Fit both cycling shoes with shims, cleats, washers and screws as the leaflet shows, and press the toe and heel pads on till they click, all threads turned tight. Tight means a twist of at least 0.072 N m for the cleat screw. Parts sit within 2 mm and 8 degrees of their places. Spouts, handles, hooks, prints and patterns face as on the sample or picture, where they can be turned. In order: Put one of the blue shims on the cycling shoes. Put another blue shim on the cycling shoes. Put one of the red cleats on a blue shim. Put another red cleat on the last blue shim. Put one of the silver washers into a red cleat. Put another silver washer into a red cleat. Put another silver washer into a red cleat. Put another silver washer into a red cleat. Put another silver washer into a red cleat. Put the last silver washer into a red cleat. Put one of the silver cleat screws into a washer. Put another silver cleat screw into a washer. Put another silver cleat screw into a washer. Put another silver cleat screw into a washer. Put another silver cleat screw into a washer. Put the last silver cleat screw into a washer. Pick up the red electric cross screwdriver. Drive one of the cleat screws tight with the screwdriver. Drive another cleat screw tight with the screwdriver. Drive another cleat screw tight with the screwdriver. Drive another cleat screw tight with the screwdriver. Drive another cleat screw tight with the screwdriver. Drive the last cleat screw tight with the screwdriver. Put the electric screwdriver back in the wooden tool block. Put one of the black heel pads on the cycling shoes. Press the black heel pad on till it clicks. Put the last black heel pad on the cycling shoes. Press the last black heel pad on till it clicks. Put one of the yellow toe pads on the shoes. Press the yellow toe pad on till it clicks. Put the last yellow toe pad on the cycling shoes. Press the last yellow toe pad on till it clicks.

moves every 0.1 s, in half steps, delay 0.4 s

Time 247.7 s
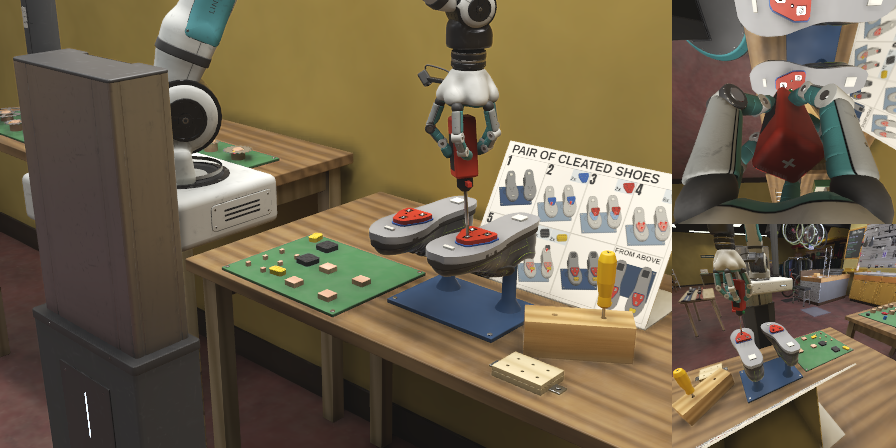C520 R555614650500600500598500482038t500472644i527485645m524517643r507523638l480505640e470503623

hold
hold
hold
R496518496
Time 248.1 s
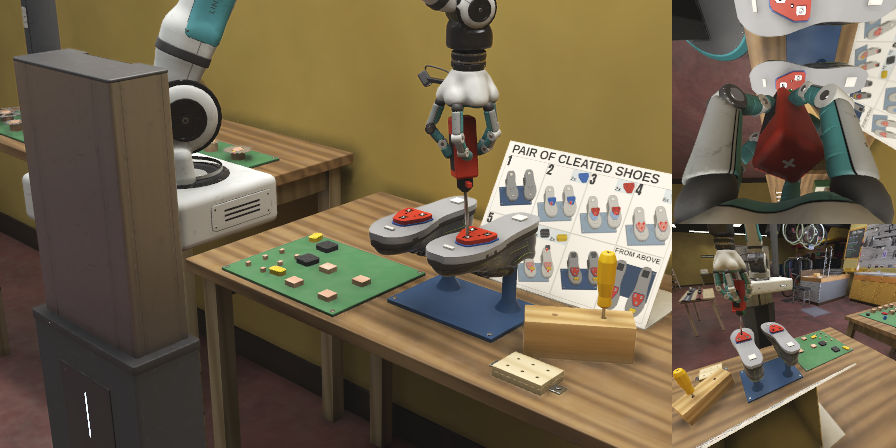C520 R555614650500600500598500482038t500472644i527485645m524517643r507523637l480505640e470504624

hold
R496518496499502499500
hold
R496518496
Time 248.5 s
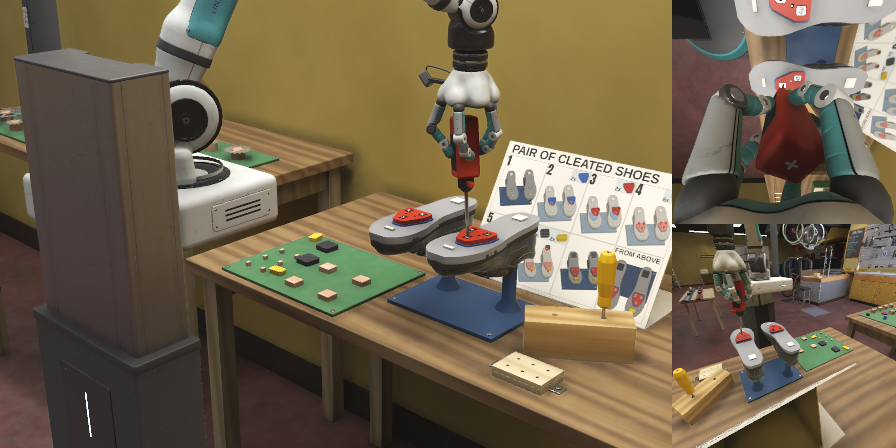C520 R556614650499600500599501483039t500472643i527484645m525516643r509523637l481507639e470504624

hold
hold
R497506497500494500500
R499496499500486500500
R500490497499480499500
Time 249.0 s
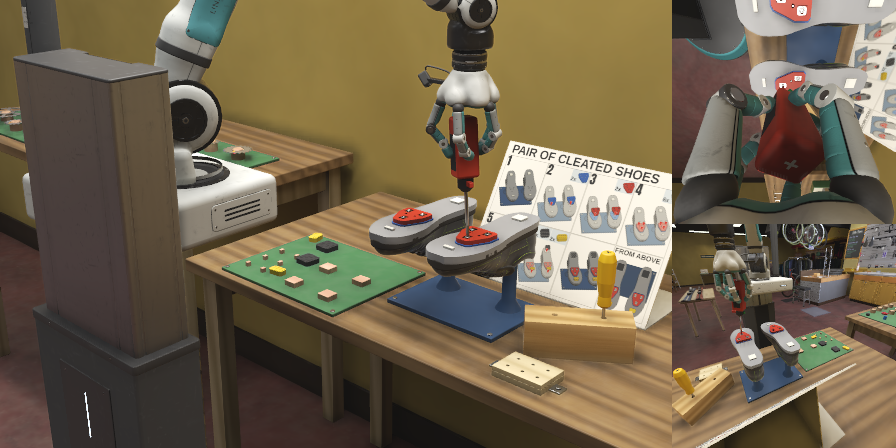C520 R556614650500600500599500484039t500472643i527484645m525516643r509523637l481507639e470504624

R499484499500476497500
R497474500501482499500i452521454m466466458r505462468l541497463
R499470499501488499500
R500478497
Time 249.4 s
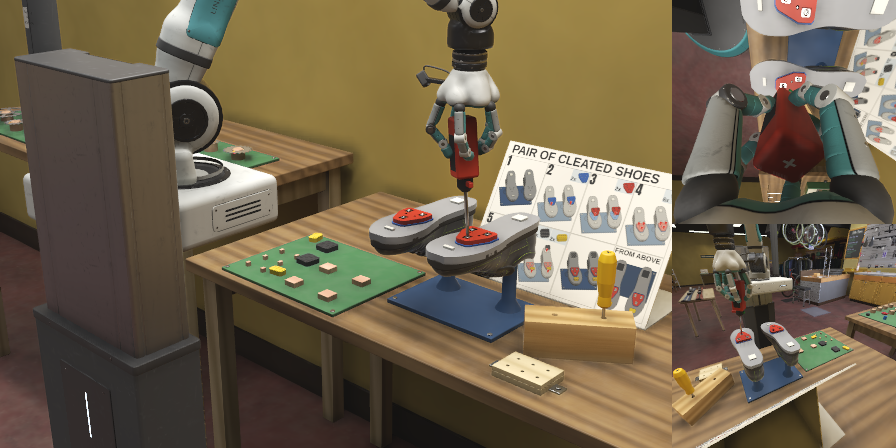C520 R556614650499600500600501491038t500472644i527485645m523517644r507523638l480505640e470504624

R499490499500498500500m467465458l541498462
hold
hold
R508488494
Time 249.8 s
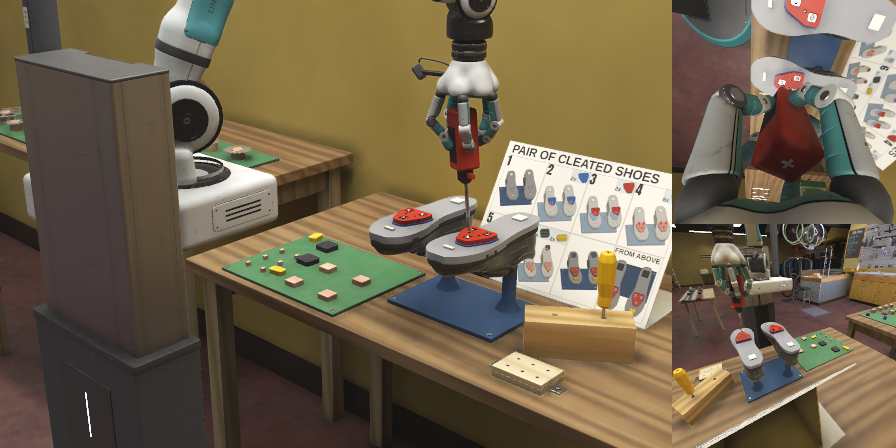C520 R556609650501600500600499503038t500471644i527485645m522517644r507523638l479505641e468503623

R523480486500502500500
R548482474500506500500i451520454r506463467l541499461
R573492466500510500500
R586508459500512500500
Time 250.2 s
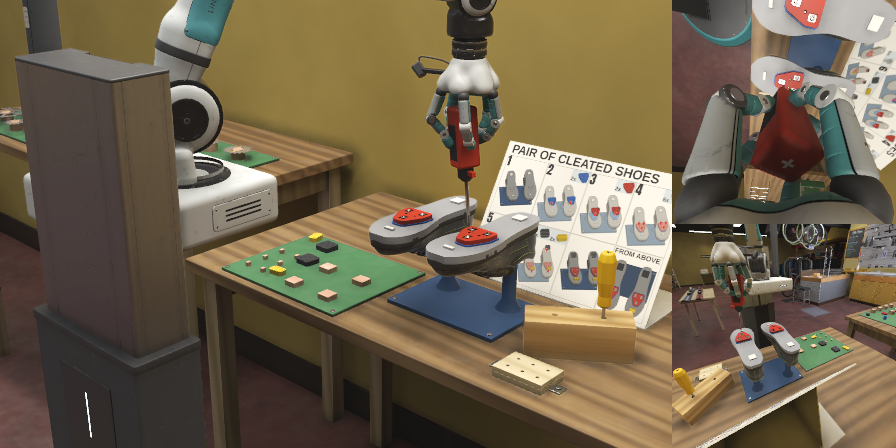C520 R556609650500600500600500504038t500471644i527485645m522517644r507523638l479505641e468503623

R588526457501514501500
R582546460506516503500
R576560463510516504500
R568570466513516507500m468465459r506463468l541500461
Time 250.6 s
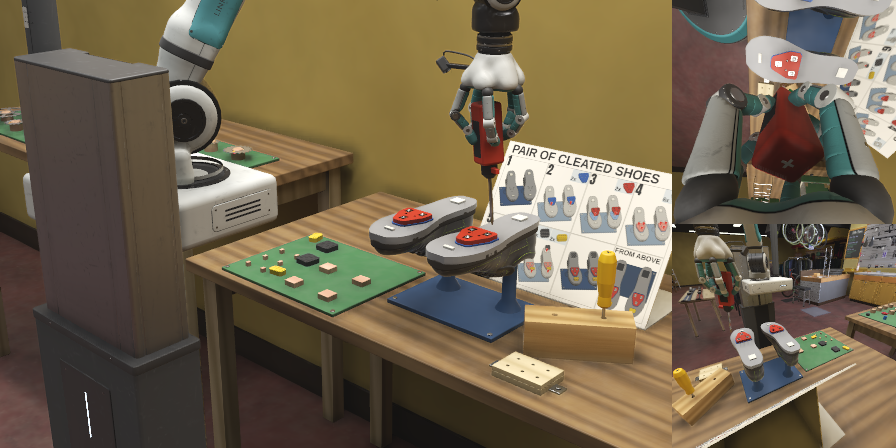C520 R568607645500600500600500498038t500471644i527485645m523517644r507523638l480505641e474505623

R559576469513516507500
R551580474507516504500
R541580479501512501500
R524566487499508499500
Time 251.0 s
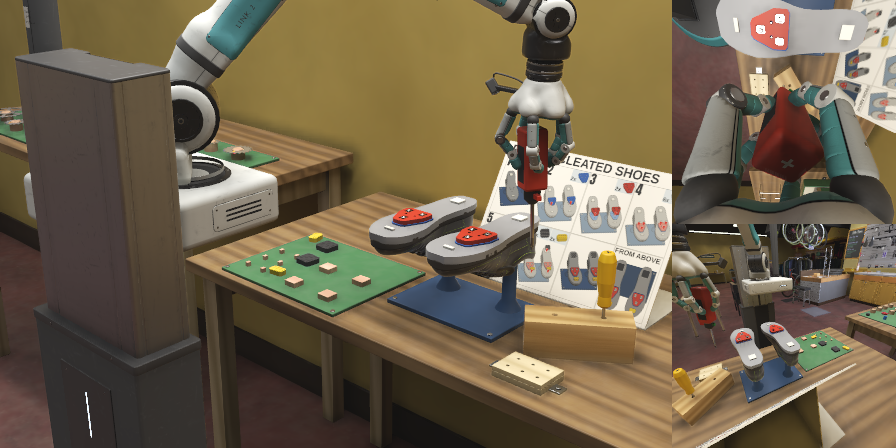C520 R586618637496600505599504487038t500471644i527485645m523517644r507523638l480505641e492515622

R511548494
R501524499i451519455m468464459r507463468l541501461
R499510499
R497502500
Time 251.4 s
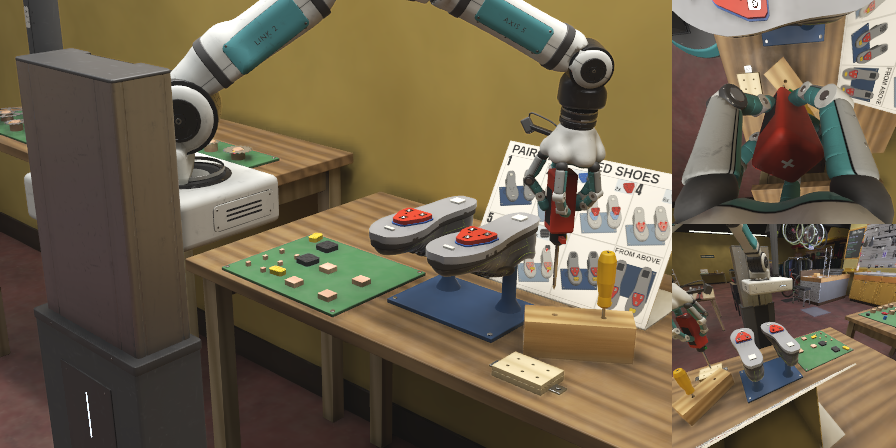C520 R597637631493599510597509477038t500471644i527485645m523517644r507523638l480505641e508532619

hold
hold
hold
hold
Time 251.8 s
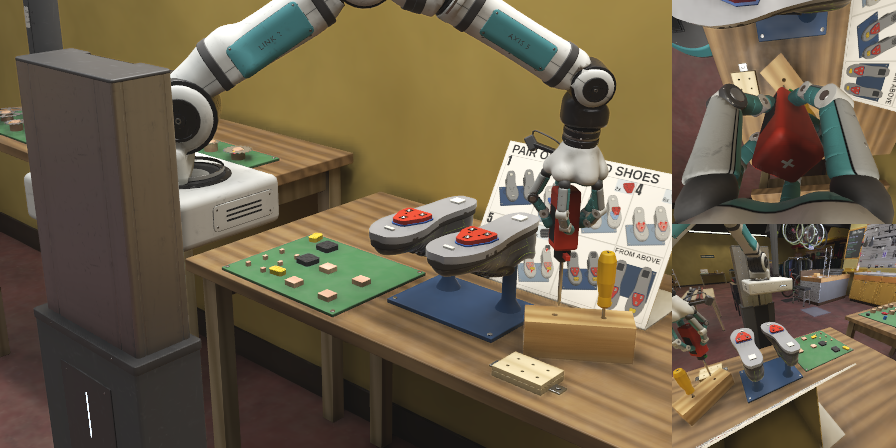C520 R597641631494599509597508476038t500472644i527484645m523517643r507523638l480505641e510533619

hold
R496494501l540502461
hold
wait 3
Rt499537473i451519455m469464459r507464468
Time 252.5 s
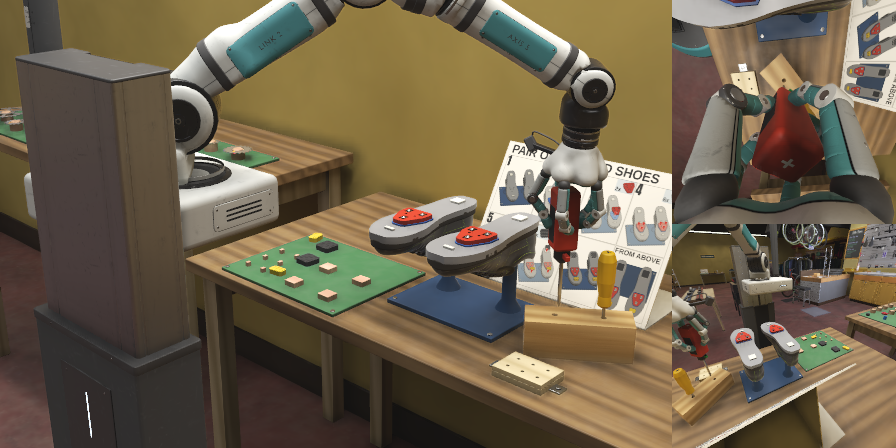C520 R597641631494599509597508477038t500472644i527484645m523517643r508523638l480506640e509533619

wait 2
R494508503501500501500
R493518507m467465460r505464471l538500463
R494518506501500501500
R497510503
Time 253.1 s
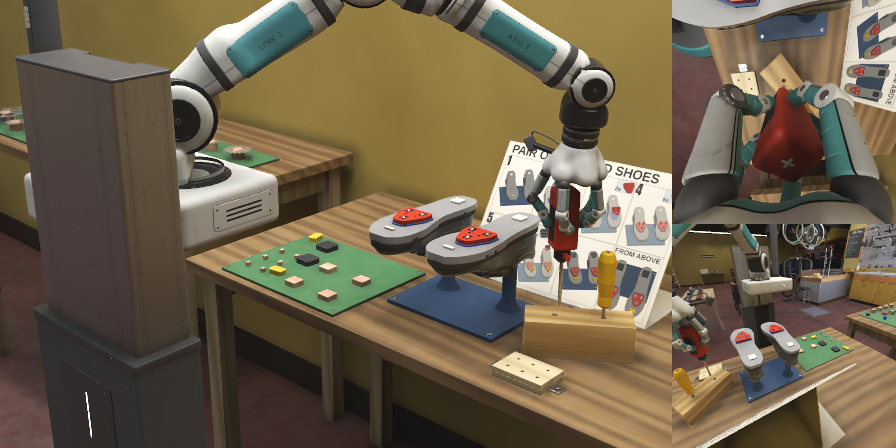C520 R597641631494599509597508477039t500472644i527483645m525516643r509523637l481507640e509533619

R497510500
R496516499
R497522500
R499522499
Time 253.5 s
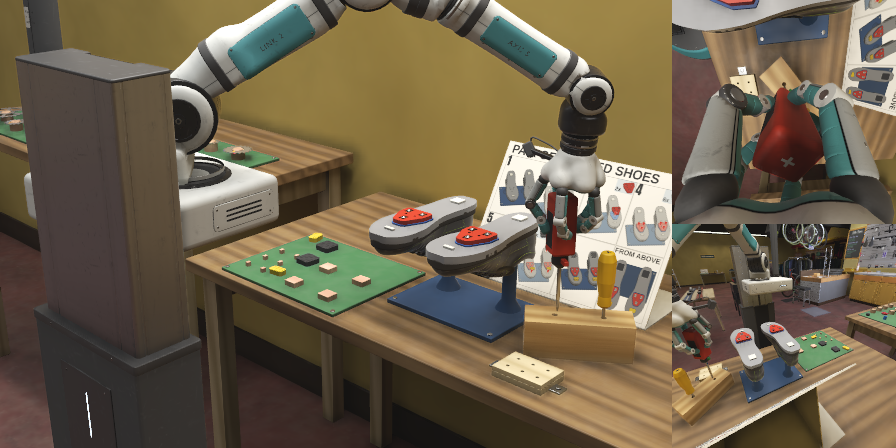C520 R597645632493599510597509477039t500472644i527483645m525515643r510522637l481507639e511535619

R499512499
Rt499537473i451521454m466466460r504464471l539499463
R497496500
hold
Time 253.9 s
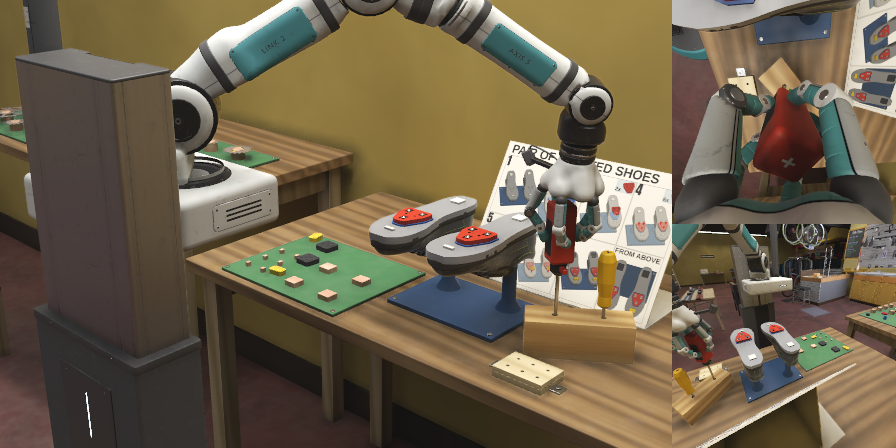C520 R596650632493599510597509477039t500472644i527483645m525515643r509522637l481507640e512538619

R497498500
R497508500
R497522500
R500534500
R500536500
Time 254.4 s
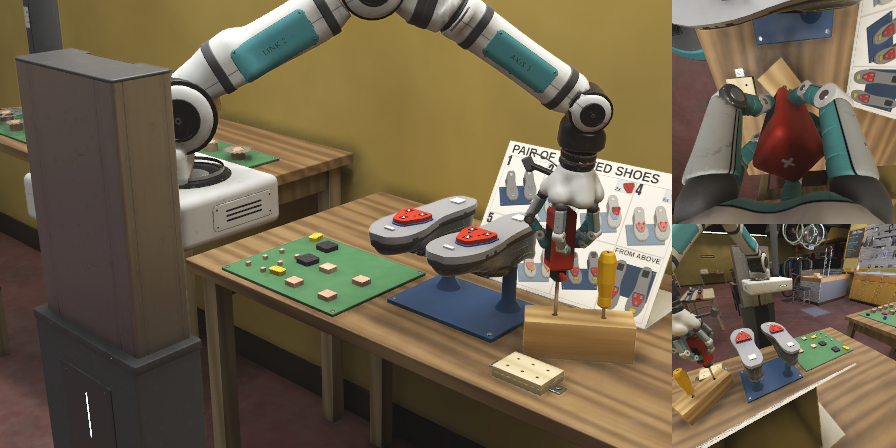C520 R596651632493599510597509477039t500472644i527483645m525516643r509522637l481507640e513538619

R497530500
R497520500
R497510500t499537473l539498462
R499506499t500530481i459518469m472471473r506471477l532501473
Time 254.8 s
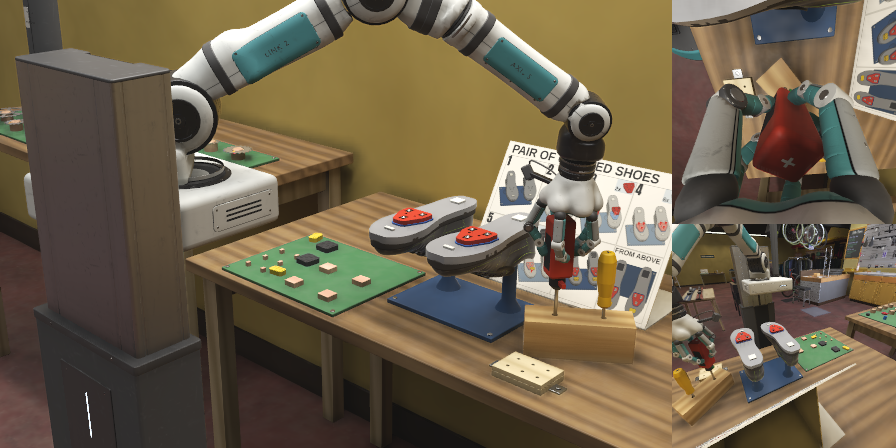C520 R596657632493599510597510477039t500472644i527483645m525516643r509522637l481507640e515542619

R499502499t500511495i483507493m489488494r502490495l513501493
Rt500499500i499500500m500499500r500500501l499500500
Ri499500500m499500500r499500500
Ri499500499m500500499r499500499
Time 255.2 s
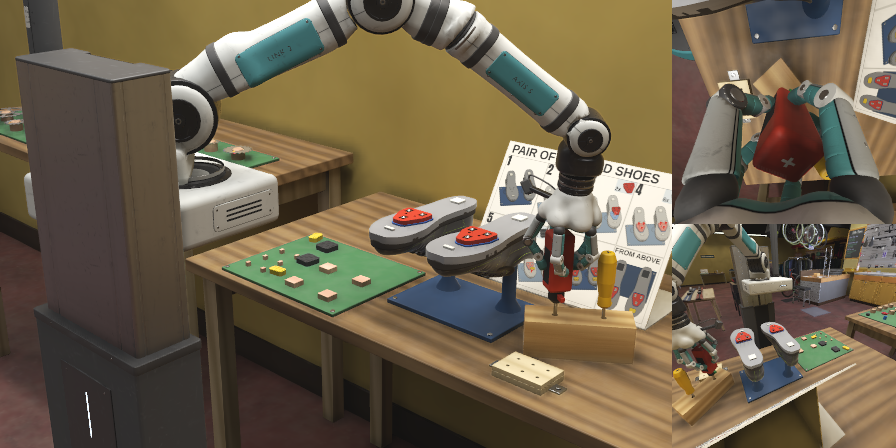C520 R596662632493599510597510477039t500472644i527483645m525516643r509522637l481507640e516543620

Rt500500499i499500499m500500499r499500499l499500500
Rt500498499i501500499m501502499r498502499l497499500
Rt500492501i505501500m502508501r490509504l490493503
Rt500488501i508502500m501513502r475511507l485487505
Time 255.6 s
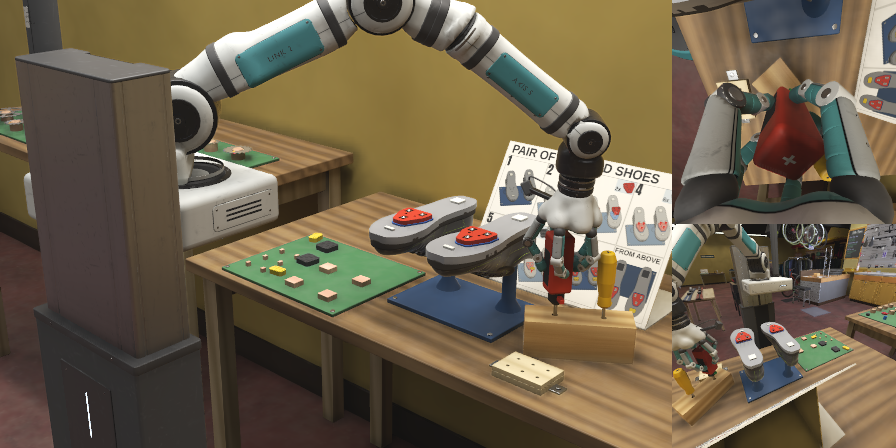C520 R597662632493599511597509477043t500469645i530482646m527517644r509524638l480507640e516544619

Rt500491502i508504501m498512503r478510508l486486506
Rt500496502i505503501m497508502r481504506l490489504
Rt500501501i502503501m497504501r488500503l494493502
hold
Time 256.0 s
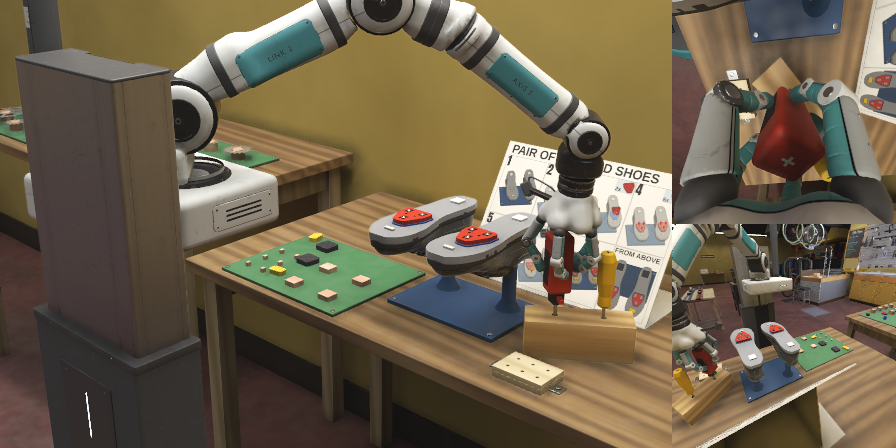C520 R597663632493599510597509477051t500464645i533483646m528522644r503529639l475503641e516544619

Rm499501500r495499500l498497500
Rm500501500
hold
hold
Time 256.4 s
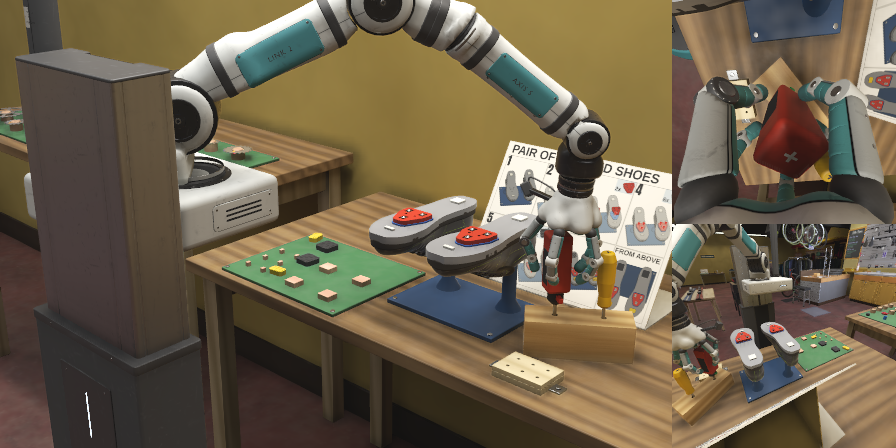C520 R597663632493599510597509477065t500458646i539487647m525532646r479534646l463489646e516544619

R494494506494502497500t500503500i497501499m498498500r501498500l503501500
R494488511489502492500t500505499i492503498m495494498r504494498l507502498
R494478511487500490500t500519493i472509488m483477489r516477489l526509489
R496466504487500490500t500501501i500500501m500500501r500500501l500500501
R497444500491500494500t500496502
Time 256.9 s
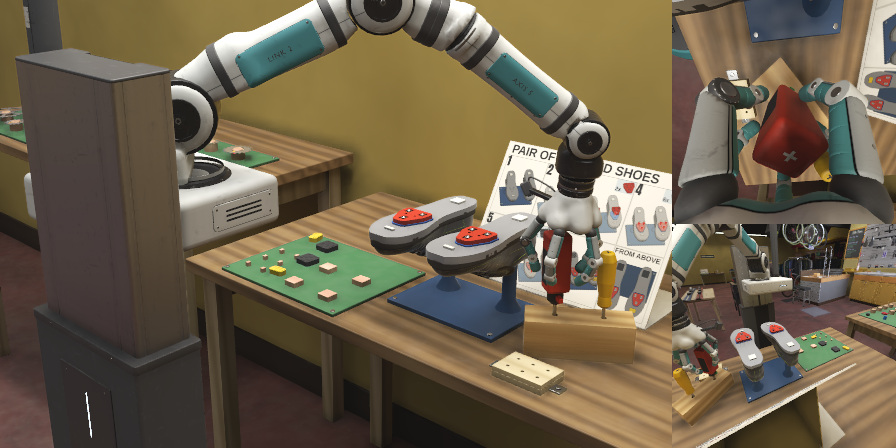C520 R596663632493599510597509476066t500459646i539487647m524533646r476533646l461487646e516543620

R497420500t500492503i509496503m508511504r494509504l491496504
R496414499t500497501i505498501m504505501r497504501
R493424504i501500500m501501500r500501500l499499500
R476446524
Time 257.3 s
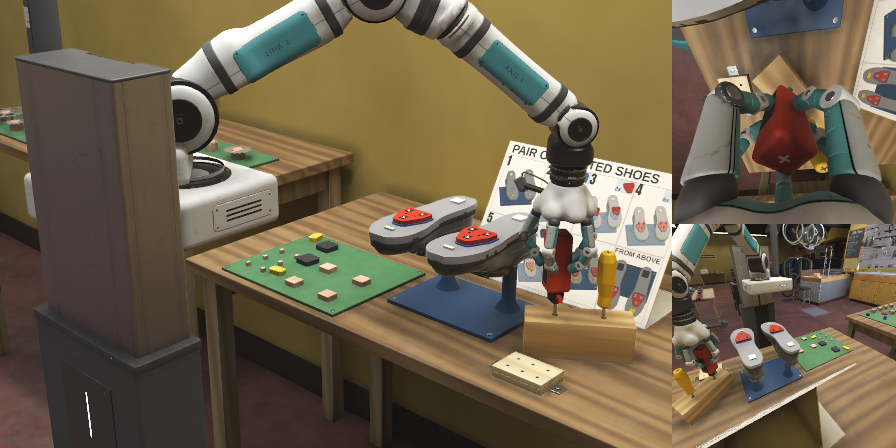C520 R596659634499600502597501475042t500468644i529491644m516521643r482523643l472492643e513539623

R455468548499498501500
R437484569499492501500
R427490582500488500500
R424492585500482500500
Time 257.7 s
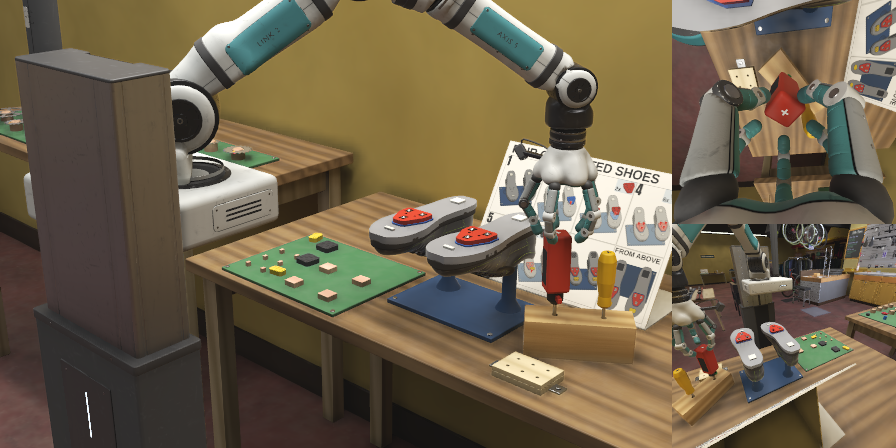C520 R595641635500600500597500475061t500462647i537488647m523531647r477531647l464488647e505529623

R422494584500480500500
R422498584501478501500
R424500585501478501500
R424502585501478501500
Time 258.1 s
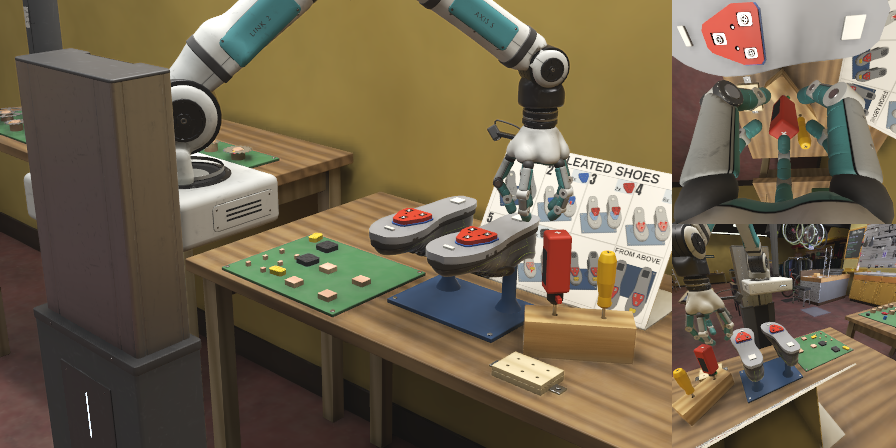C520 R582638650500600500598500482060t500462647i536488647m522531647r478531647l464488647e496521630

R422506584501478501500
R425510584500478500500
R425514584500478500500
R424518582501478501500
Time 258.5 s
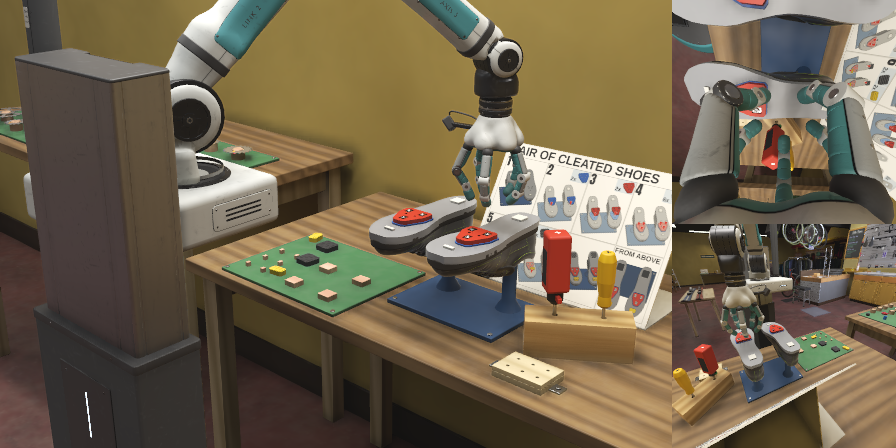C520 R568638666500600500600500496060t500462647i536488647m522531647r478531647l464488647e490517635

R425522581501478501500
R427528579501478501500
R430532579503478500500
R428536578503478500500
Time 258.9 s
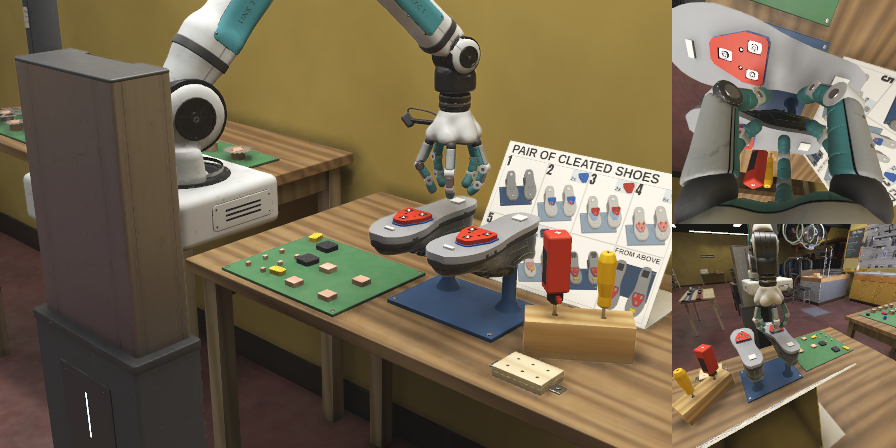C520 R550641687500600499599500514060t500462647i536488647m522531647r478531647l464488647e482515644

R428538578500478500500
R430542577500478500500
R432544577501478501500
R434548572501478501500
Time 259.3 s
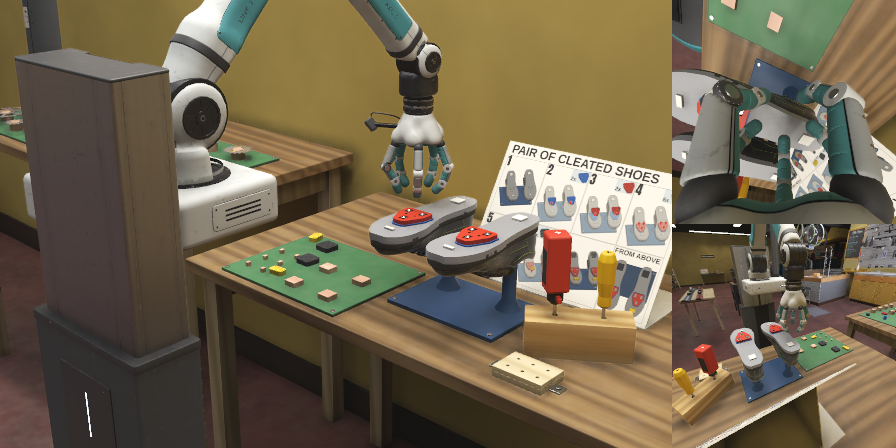C520 R536646702500600500596500529060t500462647i536488647m522531647r478531647l464488647e479517651

R434550572503478500500
R434552572503478500500
R435554571501478501500
R437556569501480501500
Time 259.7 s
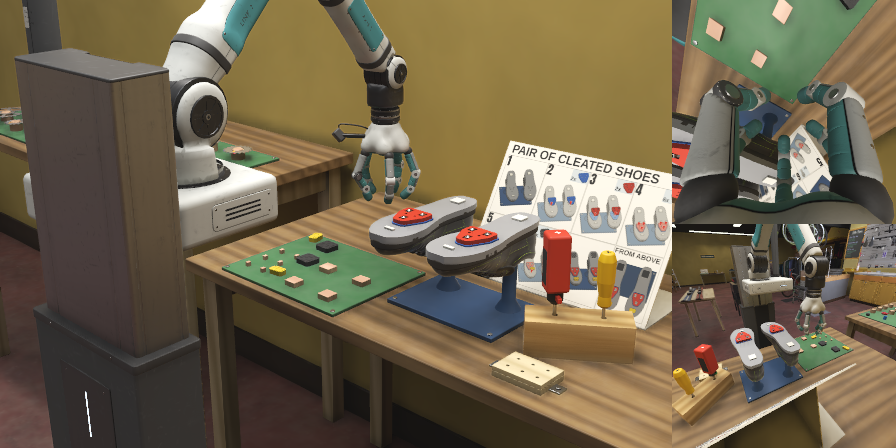C520 R521656720500600499590500544060t500462647i536488647m522531647r478531647l464488647e476522662

R437558569501480501500
R439562567501484499500
R445566561501488499500
R459558544501492501500
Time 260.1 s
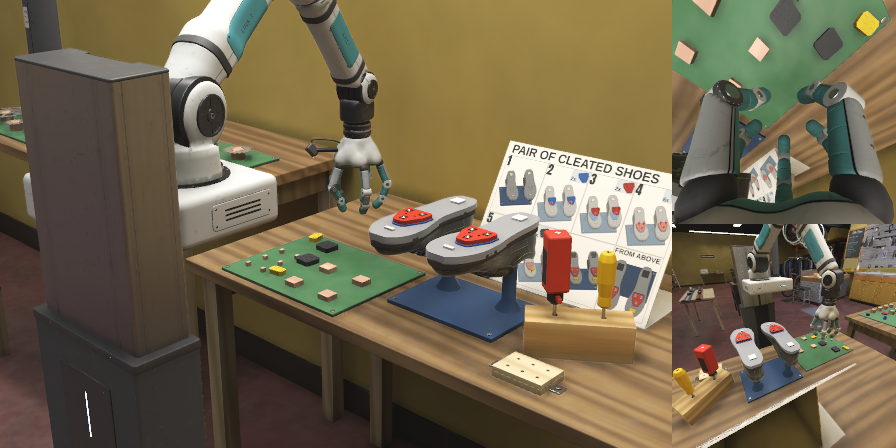C520 R505669738500600499580501560060t500462647i536488647m522531647r478531647l464488647e471534677

R475546526
R489528511
R494514503
R499504499
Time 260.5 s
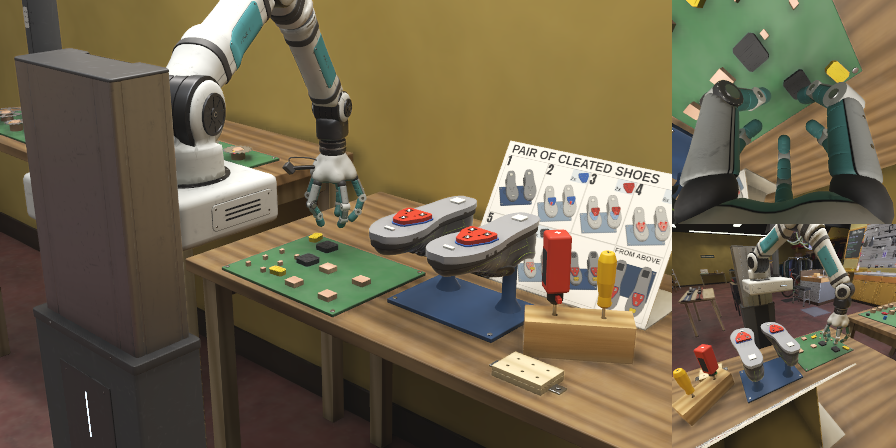C520 R494681751500600499574500567060t500462647i536488647m522531647r478531647l464488647e468544686

hold
hold
hold
hold
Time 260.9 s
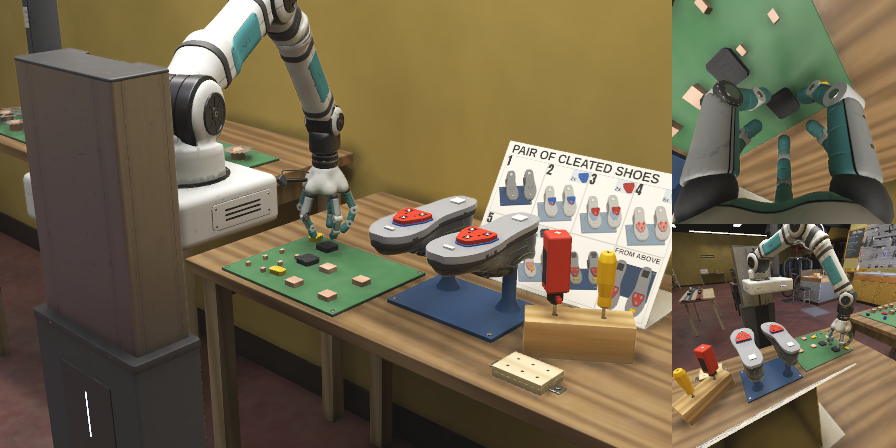C520 R491689755500600499573501569060t500462647i536488647m522531647r478531647l464488647e467551690

hold
R504498496
hold
R501498496
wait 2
R500508497
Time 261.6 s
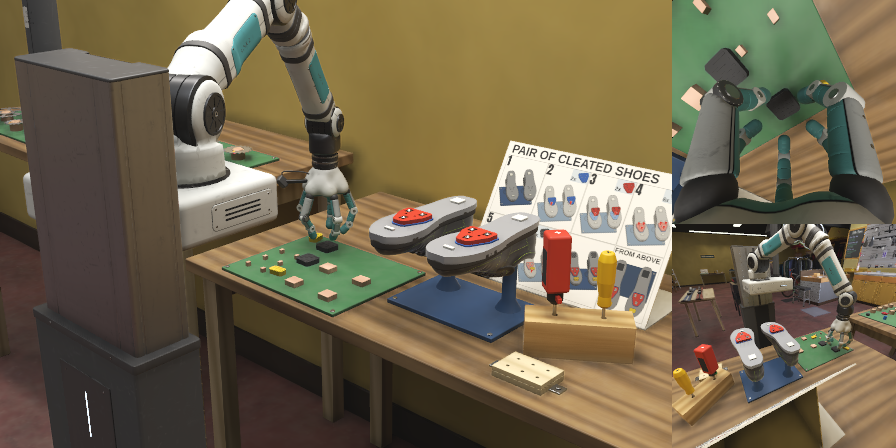C520 R491689755500600500573501569060t500462647i536488647m522531647r478531647l464488647e467551690

R503520497
R503530497
R501532499501500499500
R500528497
R500518497
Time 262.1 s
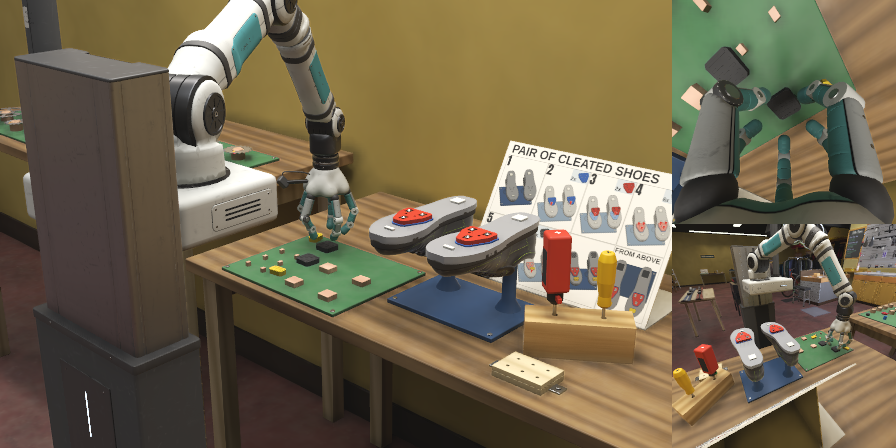C520 R491690754500600500573501569060t500462647i536488647m522531647r478531647l464488647e467552691

R500508497
hold
hold
Rt500504500i497501500m498497500r502497500l503502500
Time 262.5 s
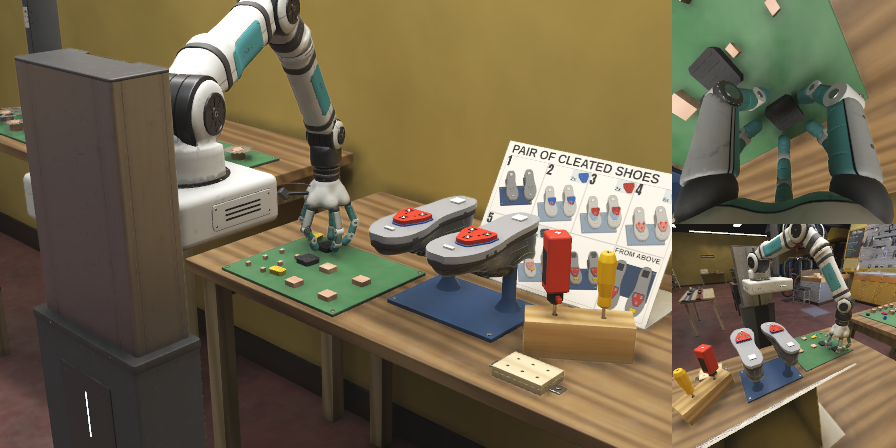C520 R491696754500600500573500569060t500462647i536488647m522531647r478531647l464488647e468556692

Rt500508500i493502500m496495500r504494500l507503500
Rt500510500i490503500m494492500r506492500l510504500
Rt500506500i490503500m494492500r506491500l510503500
Rt500506500i495502500m497496500r503496500l505502500
Rt500502499i499500499m499499499r501499499l501500499
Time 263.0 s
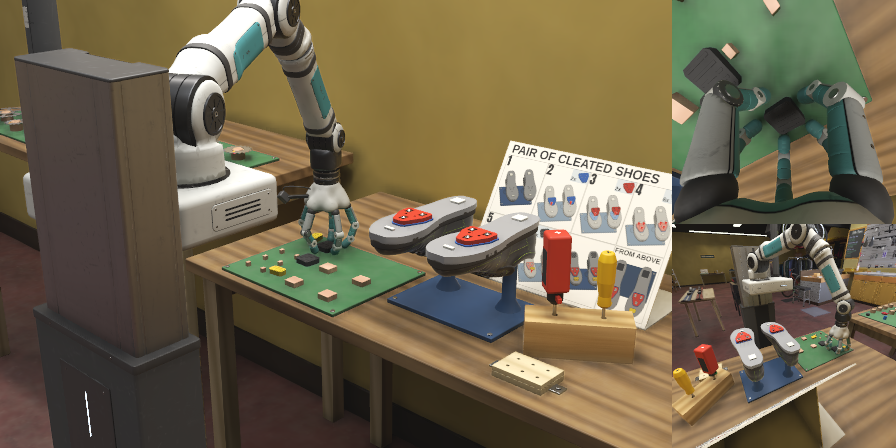C520 R491698754500600500573500569057t500464647i535489647m522529647r479530647l465489647e468557692

Rt500506497i495502497m496496497r503496497l505502497
Rt500509496i490503495m493491495r506491495l510503495
Rt500510495i488504494m492488494r508488494l513504494
Rt500510496i489503496r507489495
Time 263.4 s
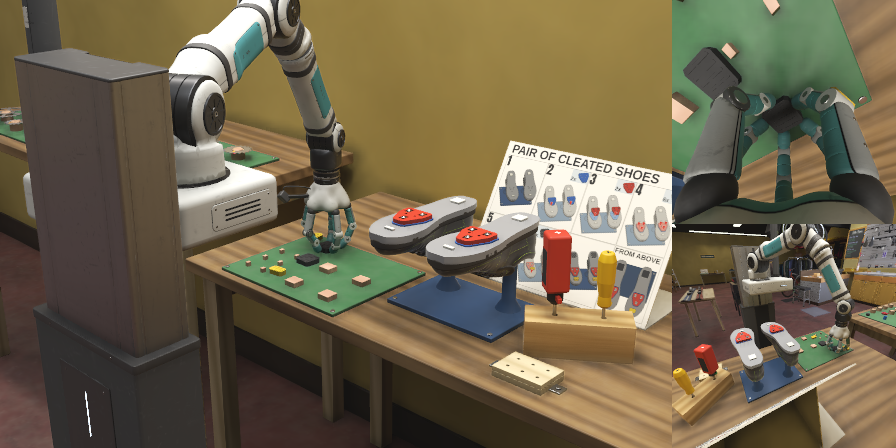C520 R492697754500600500573500569043t500471648i527491647m517524647r483524647l473491647e468557692

Rm495490495
Rl511503495
hold
hold
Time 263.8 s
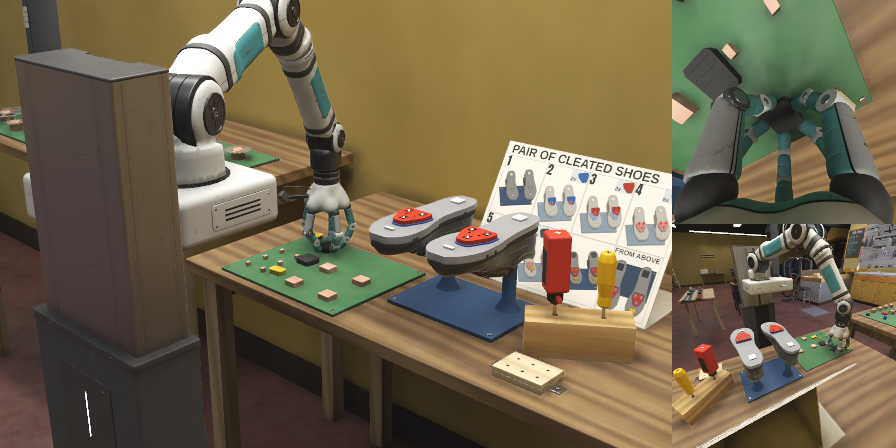C520 R491698754500600500573500569039t500472646i526492645m515523646r485523646l474492646e468557692

R500486497
R501470496i489502495m495490496r505490496
R513446487
R527428476
R542418463
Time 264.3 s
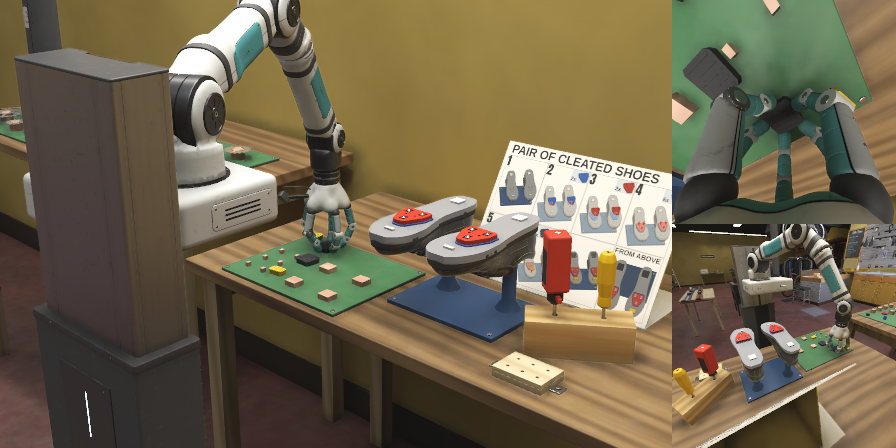C520 R491698754500600500573500569039t500471646i526492646m516523646r485523646l474492646e468556692

R554420455
R561424450m496489495r504489495l511502495
R563426447
R563428445500498500500
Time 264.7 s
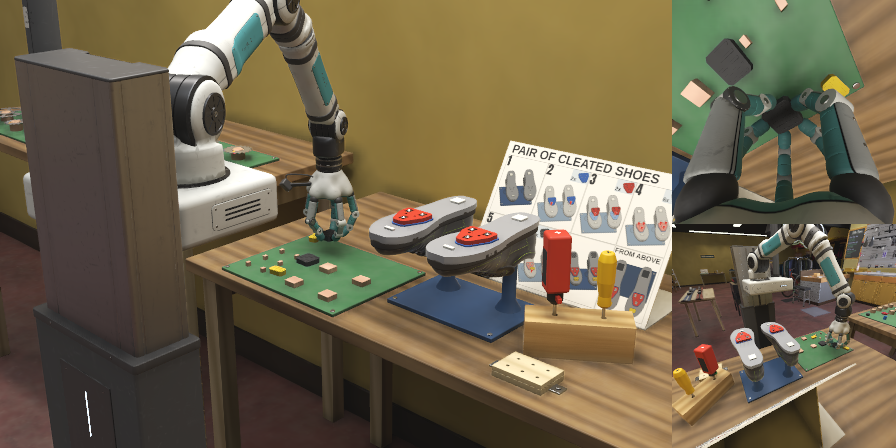C520 R494688752500600500573500569040t500471646i526492646m516522646r485523646l474492646e468549689

R563430445
R565432443
R568436443497498500500
R571440440
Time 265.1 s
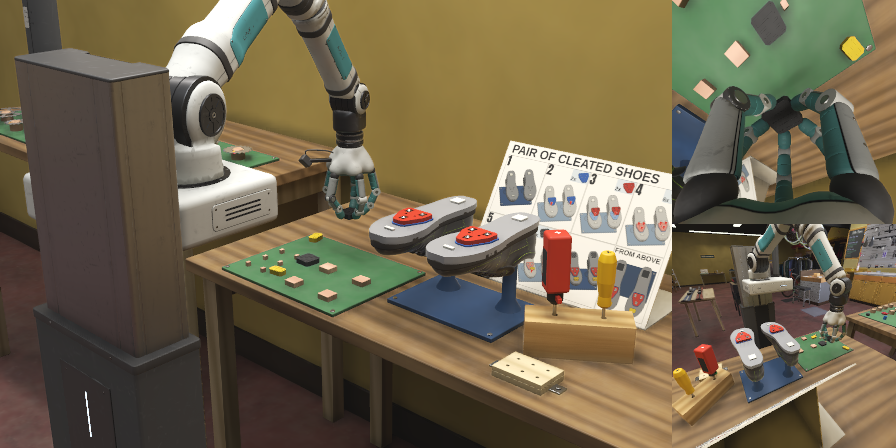C520 R508670741500600501573500569039t500471647i526491646m516522646r484522646l474492646e474533676

R573442440
R575446439m497490496r503490496
R575452436
R576458435500498500500
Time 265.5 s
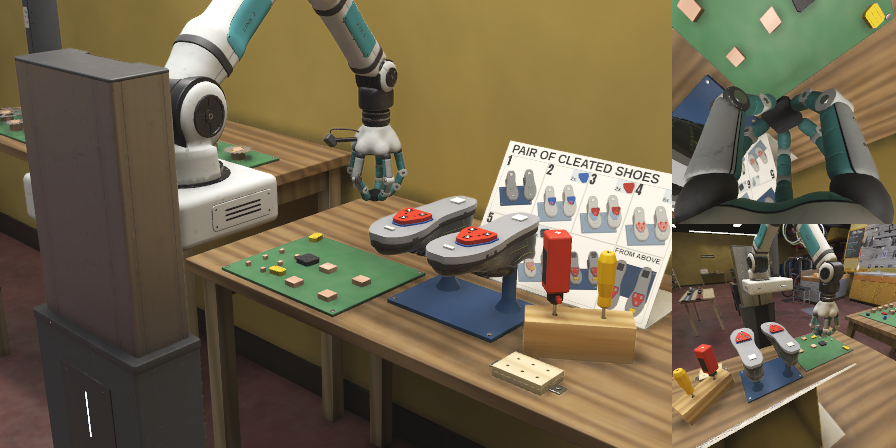C520 R521657730500600500572500570039t500471647i526491646m516522646r484522646l474491646e476527668

R579462435
R580470433
R582478432
R583486430
